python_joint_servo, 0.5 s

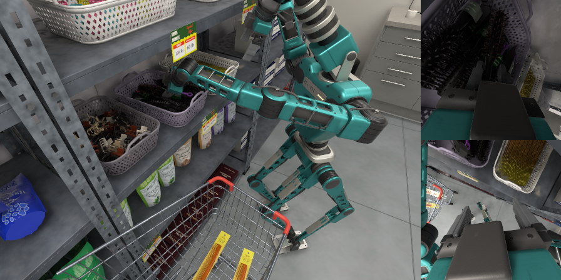R joints 158 16 -110 89 131 -109 68, 348 -105 1217, 25 -34 -91, -18 -94 30, 94. L joints 101 -16 -86 22 -70 56 -153, 645 -177 1038, 37 -62 -69, -27 -78 57, 36. Torso joints 107. Camera 640 689 1543, -15 -72 -68, -98 20 0
right.servo_j([2.763, 0.281, -1.919, 1.546, 2.288, -1.902, 1.181])
right.gripper.move(0.094)
left.servo_j([1.757, -0.287, -1.492, 0.386, -1.223, 0.982, -2.668])
left.gripper.move(0.036)
torso.move(0.107)

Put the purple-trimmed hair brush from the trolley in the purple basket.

left.servo_j([1.768, -0.197, -1.515, 0.549, -1.252, 0.920, -2.559])
